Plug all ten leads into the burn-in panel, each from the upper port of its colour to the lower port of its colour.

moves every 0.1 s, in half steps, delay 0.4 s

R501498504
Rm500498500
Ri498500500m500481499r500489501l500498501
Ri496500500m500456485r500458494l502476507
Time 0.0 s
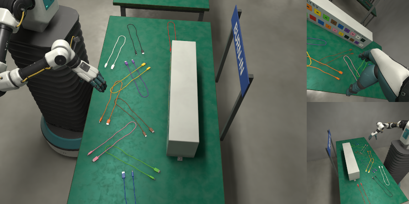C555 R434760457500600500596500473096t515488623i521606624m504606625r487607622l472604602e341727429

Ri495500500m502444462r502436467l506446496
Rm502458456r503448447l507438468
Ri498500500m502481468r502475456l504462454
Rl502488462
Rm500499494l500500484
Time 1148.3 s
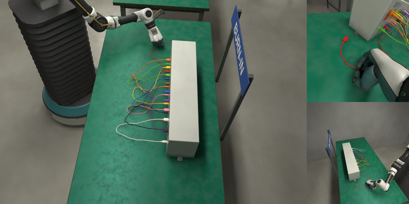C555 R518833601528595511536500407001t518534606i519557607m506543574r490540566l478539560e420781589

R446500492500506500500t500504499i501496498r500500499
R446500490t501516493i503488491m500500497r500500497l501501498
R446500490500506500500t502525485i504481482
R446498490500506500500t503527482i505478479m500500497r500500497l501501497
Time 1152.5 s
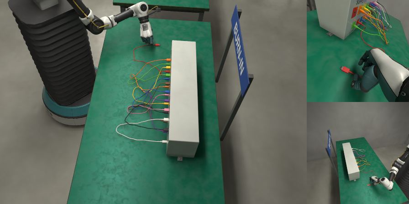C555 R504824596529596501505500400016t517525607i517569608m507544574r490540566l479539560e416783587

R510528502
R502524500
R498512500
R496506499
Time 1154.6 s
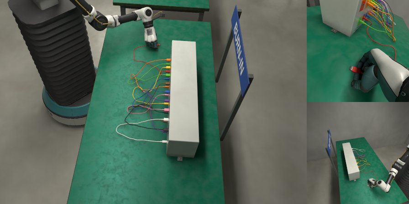C555 R511833596530595500503500400008t518527606i519556608m507544574r490540566l479539560e421780592

Rm500500497r500500497
R496500499t502519489i505478485m500500497r500500497l501501497
R496486499m500500497
R497466494m500500497r500500497
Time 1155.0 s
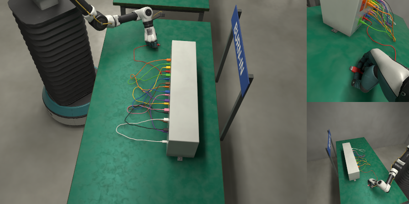C555 R511833596530595501503500400006t518530607i518557608m507544572r491540564l479539558e421780592

R499444490t500517489i505479485m500500497r499500497l500500498
R498428476500502500500t499512492i504482488m500500497l500500498
R499418452t499507495i503486492m500500497r500501497l500500498
R502418429500504502500i503487492m500500497r500501498l500501498
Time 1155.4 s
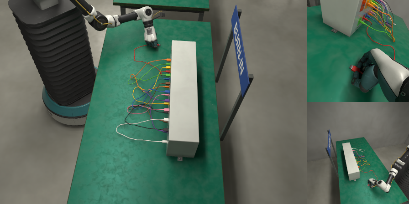C555 R511831596530595501503500400004t519531608i518557609m507544569r491540560l479540555e421780592

R502426415500506502500t499509493i503485490
R503438409t499507495i503487492m500501498r499501499
R502448405500506500500t498507495r500502499l500501499
R503460400500506500500
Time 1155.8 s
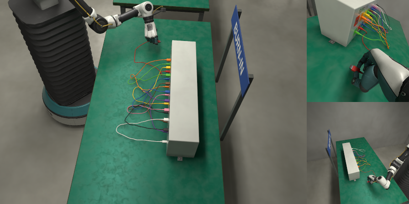C555 R511817589530595500502500400004t519531608i518557610m507544565r490541557l479540552e422780586

R501478399498506500500
R501494411498504500500
R502506431500504502500
R502508457
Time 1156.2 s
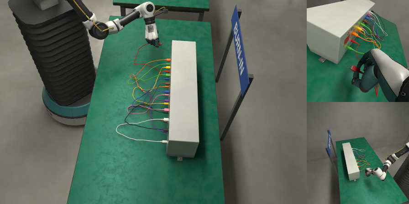C555 R512806570529596500498500400005t519531608i518557610m507545563r490542556l478542551e426775566

R499504482500502500500
hold
hold
hold
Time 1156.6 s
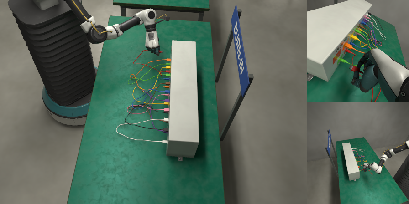C555 R513806555529596499495500400005t518531608i518557610m507545562r490543556l478542551e427767548

hold
R498496500
R504494501499500496500
R516494500499500492500
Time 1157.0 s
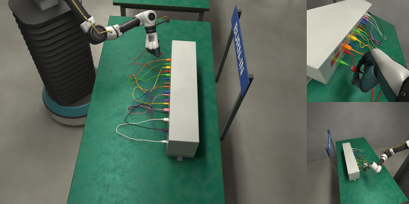C555 R513806552529596499494500400005t518531608i518557610m507545562r490543556l478542551e426765546

R526492500498500488500
R531492502500498484500
R531492502500498484500
R530492500500500484500
R526492500498500488500
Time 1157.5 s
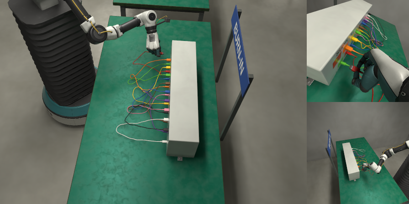C555 R516806552532595498494500400005t518531608i518557610m507545562r490543556l478542551e427766547

R516494500499500492500
R508496501
hold
hold
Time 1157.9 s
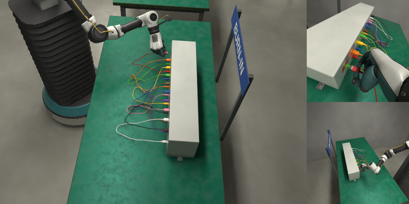C555 R522805552541591498495500400005t518531608i518557610m507545562r490543556l478542551e428766549

hold
R498496500
R500496500
R502496500
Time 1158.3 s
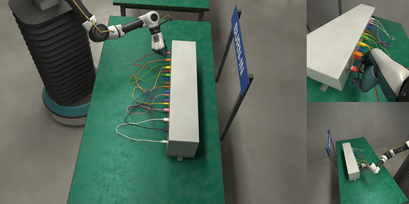C555 R525805552544590498495500400005t518531608i518557610m507545562r490543556l478542551e429767551

hold
R500496502
hold
hold
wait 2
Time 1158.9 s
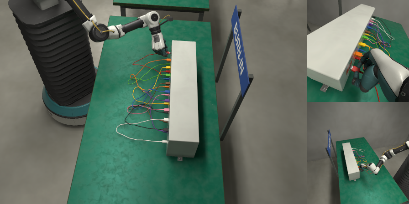C555 R525805552544590498495500400005t518531608i518557610m507545562r490543556l478542551e429767551

hold
R498496502
hold
hold
R498496502
Rt498507494i503486491
hold
hold
R496496501
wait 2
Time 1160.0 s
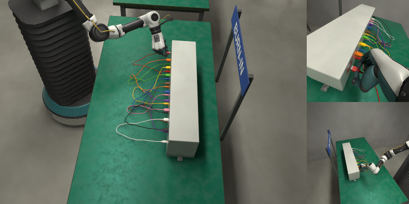C555 R525805552544590498495500400005t518531608i518557610m507545562r490543556l478542551e429767552

hold
hold
R500496500
hold
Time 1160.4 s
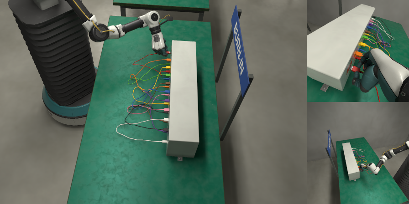C555 R525804552544590498495500400005t518532607i518558610m507545562r490543556l478542551e429767551

hold
hold
hold
hold
hold
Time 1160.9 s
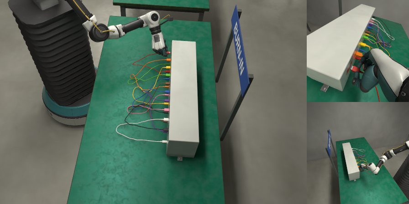C555 R525804552544590498495500400005t518532607i518558610m507545562r490543556l478542551e429767552

hold
R496498501
R494498501
hold
hold
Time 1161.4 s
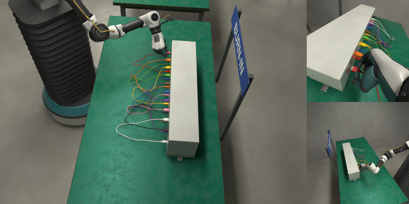C555 R525804552544590498495500400005t517532607i518558610m507545562r490543556l478542551e429767552

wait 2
R498496502500496500500
R498496502500492500500
R496496503500498500500
R498496502500504498500
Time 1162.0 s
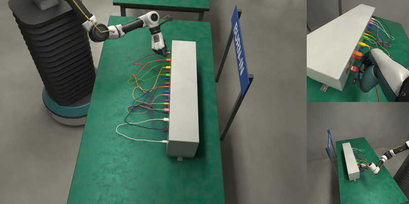C555 R525805552544590498495500400005t517532607i518558610m507545562r490543556l478542551e429767551

R498496502500506498500
R500496502500504500500
R498496500
hold
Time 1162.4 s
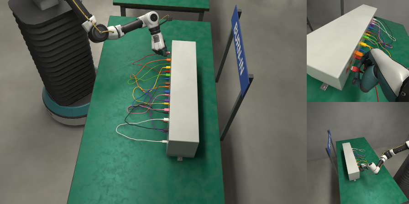C555 R525805552544590499498500400005t517532607i518558610m507545562r490543556l478542551e428767550

hold
hold
hold
hold
